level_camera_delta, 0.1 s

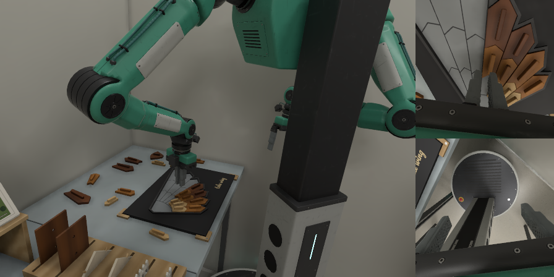R 322 382 996, -13 99 -8, 86 16 48, 110. L -68 491 864, 0 100 -1, 75 0 -66, 11. Base. Camera 561, 2 34 94, 100 -7 0

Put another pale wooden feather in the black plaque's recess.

R500500500 L455499488500496500508 B500500500
